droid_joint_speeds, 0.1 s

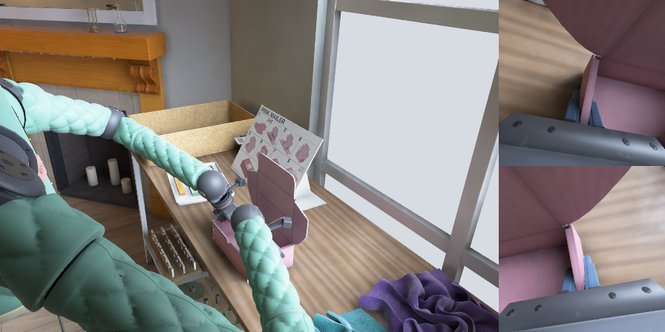R joints 46 37 -75 115 26 -85 74, 683 -71 21, 47 -1 -88, -2 -100 1, 10. L joints 55 47 -86 118 32 -75 77, 682 150 20, 47 -1 -88, -2 -100 0, 9. Torso joints 722. Base. Camera 157 -824 796, 44 78 -45, 87 -50 0

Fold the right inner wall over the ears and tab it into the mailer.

[0.00, 0.00, 0.00, 0.00, 0.00, 0.00, 0.00, 0.94, 0.00, 0.00, 0.00, 0.00, 0.00, 0.00, 0.00, 0.93, 0.000, 0.000, 0.000, 0.00]
